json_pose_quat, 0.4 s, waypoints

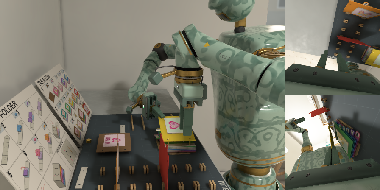R 369 -80 874, -44 87 -23, 0 -25 -97, 1. L 369 346 999, 0 0 -100, 0 -100 0, 30. Base. Camera 521 1000 1266, -7 -96 -26, -100 7 0
{"right": {"position": [0.369, -0.080, 0.874], "rotation": [0.596, -0.771, -0.139, 0.177], "gripper": 0.001}, "left": {"position": [0.369, 0.346, 0.999], "rotation": [0.002, 1.000, 0.002, 0.002], "gripper": 0.030}, "base": [0.000, 0.000, 0.000]}

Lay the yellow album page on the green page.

{"right": {"position": [0.369, -0.080, 0.867], "rotation": [0.594, -0.772, -0.138, 0.177], "gripper": 0.000}}
